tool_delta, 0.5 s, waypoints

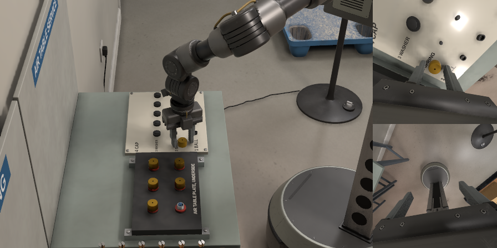R 426 851 1985, 0 100 0, 60 0 80, 110. L -5 1208 1417, 1 100 0, 93 -1 36, 44. Camera 2088, 0 63 78, 100 -1 0

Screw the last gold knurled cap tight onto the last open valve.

R500500500 L500500500500500500477
